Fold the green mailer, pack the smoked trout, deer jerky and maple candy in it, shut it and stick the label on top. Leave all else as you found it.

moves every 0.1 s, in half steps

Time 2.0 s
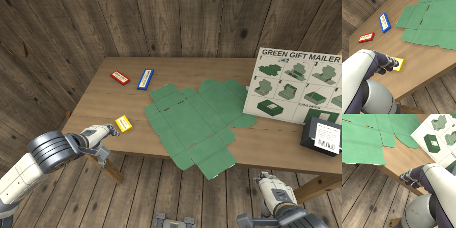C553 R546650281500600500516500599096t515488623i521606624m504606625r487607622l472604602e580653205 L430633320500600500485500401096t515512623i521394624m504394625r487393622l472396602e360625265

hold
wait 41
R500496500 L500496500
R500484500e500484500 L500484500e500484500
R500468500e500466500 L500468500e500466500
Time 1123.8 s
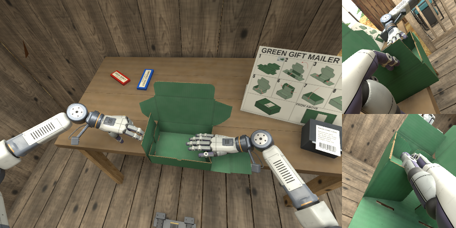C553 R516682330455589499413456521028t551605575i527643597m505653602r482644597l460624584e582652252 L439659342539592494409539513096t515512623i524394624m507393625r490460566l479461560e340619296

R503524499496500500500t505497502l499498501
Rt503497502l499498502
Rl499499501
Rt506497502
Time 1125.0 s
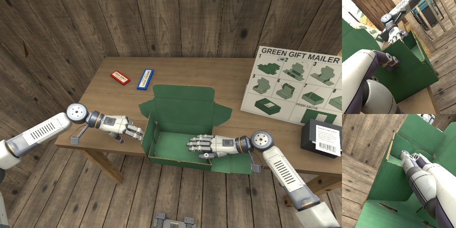C553 R516682329454589496413456523029t554605574i527643597m505653602r482644597l460622586e583651251 L439659342539592494409539513096t515512623i524394624m507394625r490460566l479461560e340619296

Rt503497504l499499500 Lm500499500
Rt502497504
Rt504496504
hold
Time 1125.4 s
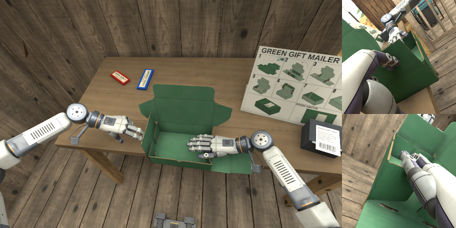C553 R516682329454589495413456523028t554605574i527643597m505653602r482644597l460622585e582651251 L439659342539592494409539513096t515512623i524394624m507394625r490460566l479461560e340619296

R500526500496498500500t506495503
R497526501493498500500l500500501
R495528504491498499500t503496503
R494530506488498500500t502497504l500499502
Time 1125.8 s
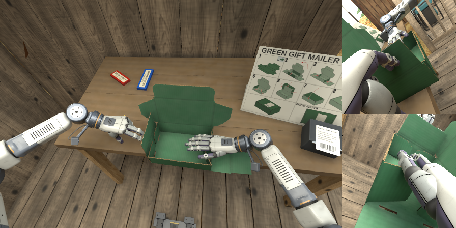C553 R515682329454589493413457523031t557602574i527643597m505653602r482644597l461624585e582652253 L439659342539592494409539514096t515512623i524394624m506394626r490460566l479461560e340619296

R496530507t502497503
R500530507490500501500
R504530505t500499502l498498502
Rt498500502l498497502
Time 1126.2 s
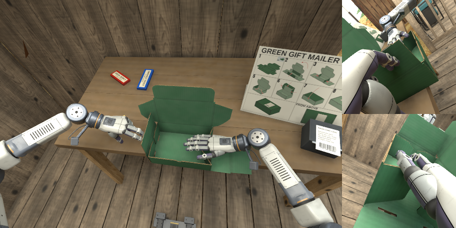C553 R514682329454589492413457522032t559601575i527643597m505653602r482644597l461623585e581652254 L439659342539592494409539514096t515512623i524394624m507394626r490460566l479461560e340619296

Rt496501502
Rl498499501 Lm499500499
hold
Rt495501501l498499501
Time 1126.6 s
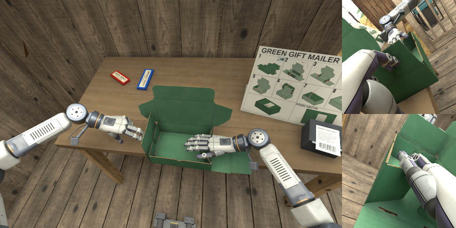C553 R514682329454589492413457522030t556603575i527643597m505653602r482644597l460623585e581652254 L439659342539592494409539514096t515512623i524394624m506394625r490460566l479461560e340619296

Lm500499500
R504528498t495501501
R501528494t496501501l498498502
R501528491t496500501
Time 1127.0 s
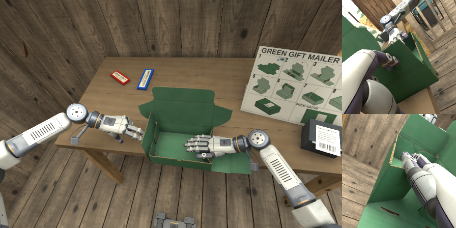C553 R514682328454589492413457522028t550605574i527643597m505653602r482644597l459623585e581652253 L439659342539592494409539514096t515512623i524394624m506394625r490460566l479461560e340619296

R501526491l499498503
hold
R502526497l500499502
Rl500498502
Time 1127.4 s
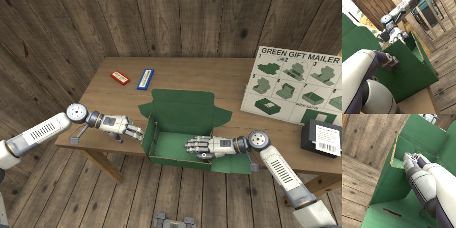C553 R514682327454588491413457523027t547606574i527643597m505653602r482644597l459622586e582652252 L439659342539592494409539514096t515512623i524394624m506394625r490460566l479461560e340619296

Rl500499501
Rl500497502 Lt500498501i500503501m501503501
Rt501499503l500499500 L504504505t500489501i500516501m500513500
Rl500500499 L503506507499498502500t500489501
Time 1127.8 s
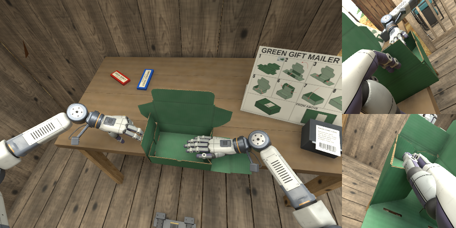C553 R514682327454588491413457524027t548606574i527643597m505653602r482644597l460621586e582652252 L439659342539592494409539513086t515505624i524405626m506402625r490460566l479461560e340619296

Rl500500501 L514504504498498499500t500487500i500511500m500511500
Rt501498502l500499501e496508500 L531498500499498494500t500488500i500511500m500512500e509518508
Rt502498502l500499501 L543496496500500493500t500487500i500512500m500512500e514522511
Rt505497502l499500500 L545496495499500494500t500486500i500511500m500512500
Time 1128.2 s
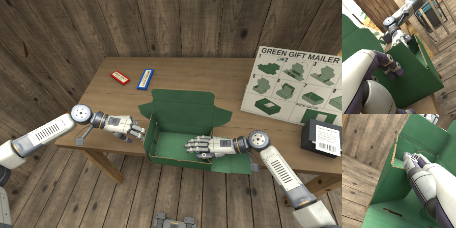C553 R514682327454588491413457524027t548606574i527643597m505653602r482644597l460622586e582652252 L445658342542590494410543512055t515489624i524420625m506418625r490460566l479461560e342621298

Rl500500501 L544500497499500494500t500488500i500512500m500512500
Rl499500501 L543506496499500494500t500490500i500505500m500512500
Rt502498502l499500500 L540512497t500492500i500505500m500505500
Rl499500499 L537514497t500498500i500504500m500503500
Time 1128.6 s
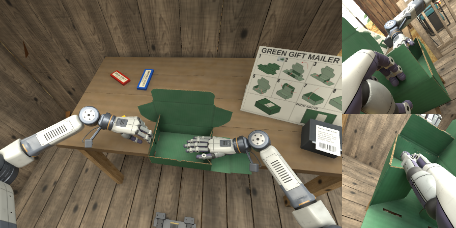C553 R514682327454588491413457523028t551605574i527643597m505653602r482644597l460623585e582652252 L453659340545589494412545512031t515477624i523430625m506431625r490460566l479461560e346623301

Rt501498502l499499501 L537516497i500501500m500499500
Rt500498503 L537520497500500504500t500492498i500503499m500505499r500499498l500500498e523492517
Rt500499503e500502500 L534524498500500507500t501482496i499505499m500508498r500500497l500500497e523492517
Rl499500499 L531524500t502480495i499505499m500508498r500500497l501500497e520498513
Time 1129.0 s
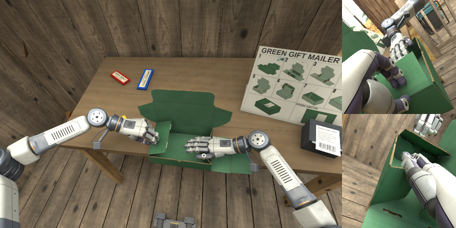C553 R514682327454588491413457523028t551605574i527643597m505653602r482644597l460623586e582652252 L459661339543590494411543512012t516466622i523440623m506438623r490460564l479461558e350623304

L523524500501500506500t500506502i501492503m500495502r500500502l500500501
Rt500498502l500501498 L521528501500500507500t499511503i502489503r500500502
Rl500501497 L521534501500500514500t499513503i502487503r500500502
L522542502502502523500t499513503i501490502
